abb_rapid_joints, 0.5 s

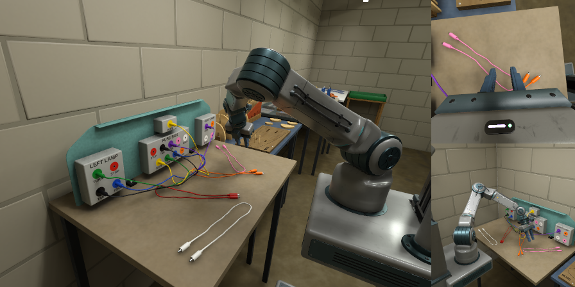R joints -43 59 -74 116 43 40 45, 497 -186 114, -3 -50 -86, -100 7 0, 30. Torso joints 556. Base. Camera 173 723 492, 42 -83 -37, -88 -46 4
MoveAbsJ [-42.8,58.8,-74.5,115.9,43.0,40.1,45.1], vmax, fine, tool0;
g_MoveTo 29.6;
Set_torso [556.3];
Set_base [0.0,0.0,0.0];

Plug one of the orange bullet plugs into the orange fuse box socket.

MoveAbsJ [-46.6,67.5,-76.2,120.0,46.2,51.4,66.7], vmax, fine, tool0;
Set_torso [554.7];
